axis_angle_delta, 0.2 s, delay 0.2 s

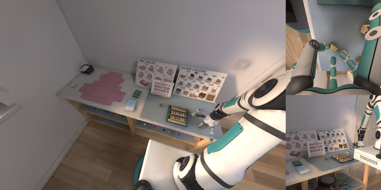R 446 -179 59, 0 0 -100, 60 -80 0, 36, tips 0 -26 146, 112 -36 129, 15 21 146, -15 21 146, -113 -37 129. Base. Camera 14 208 828, 59 19 -78, 30 -95 0

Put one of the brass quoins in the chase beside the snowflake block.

position: -0.1 -0.1 -0.3; rotation: -0.16 0.03 -0.99 1.4; gripper: 3.6; thumb: 0.0 0.1 0.0; index: -0.1 0.0 0.1; middle: 0.0 0.1 0.0; ring: 0.0 0.0 0.0; little: 0.0 0.0 0.0
